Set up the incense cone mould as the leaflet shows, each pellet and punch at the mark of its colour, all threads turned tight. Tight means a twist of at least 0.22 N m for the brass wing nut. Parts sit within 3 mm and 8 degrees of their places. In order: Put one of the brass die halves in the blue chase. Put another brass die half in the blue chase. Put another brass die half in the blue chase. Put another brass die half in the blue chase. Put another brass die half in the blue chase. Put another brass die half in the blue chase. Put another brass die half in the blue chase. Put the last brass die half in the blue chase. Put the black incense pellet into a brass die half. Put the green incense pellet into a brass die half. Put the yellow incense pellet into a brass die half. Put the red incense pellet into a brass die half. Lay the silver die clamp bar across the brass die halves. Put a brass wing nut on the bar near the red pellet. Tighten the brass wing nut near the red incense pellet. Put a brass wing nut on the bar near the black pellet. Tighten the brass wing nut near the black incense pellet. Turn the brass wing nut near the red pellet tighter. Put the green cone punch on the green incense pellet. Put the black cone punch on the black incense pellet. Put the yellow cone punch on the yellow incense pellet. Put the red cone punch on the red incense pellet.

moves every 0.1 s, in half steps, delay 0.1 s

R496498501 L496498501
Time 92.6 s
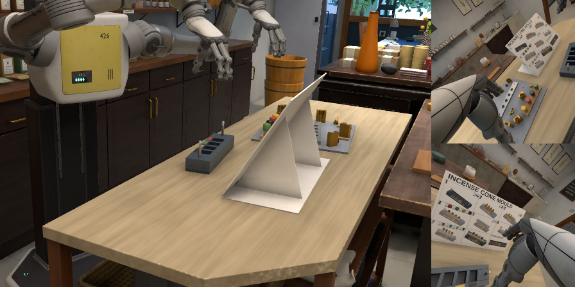C517 R500553582500600500568500426104t509490633i525612635m507613635r489613631e414512547 L547552699500600500432500574103t509510633i525388635m506387635r489387631e497558776

B500504504
B499515514
B497529528
B496541539
B495549546
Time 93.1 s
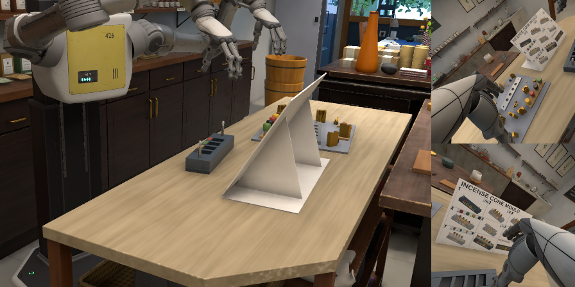C517 R510553593500600501572500430104t509490633i525612635m507613635r489613631e423512553 L550551713500600501428500570103t509510633i525388635m506387635r489387631e497558785

B495550547
B495545543
L492492492 B497534533
B498521520
hold
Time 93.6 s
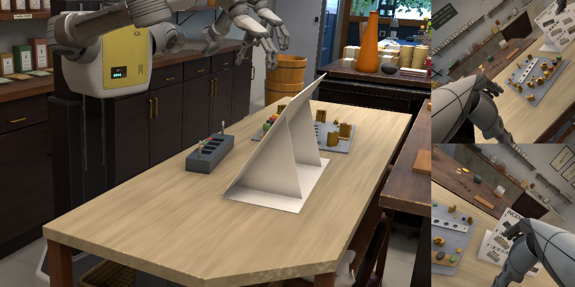C517 R535553632500600499581500441104t509490633i525612635m507613635r489613631e455512578 L558552756500600499419500559103t509510633i525388635m506387635r489387631e493558819

hold
hold
hold
hold
hold
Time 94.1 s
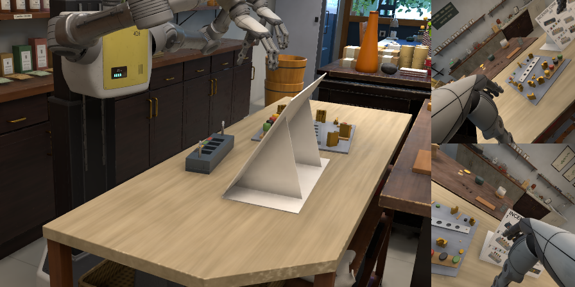C517 R535553632500600500581500442104t509490633i525612635m507613635r489613631e458512581 L557552756500600500419500558103t509510633i525388635m506387635r489387631e493558822

hold
hold
hold
hold
hold
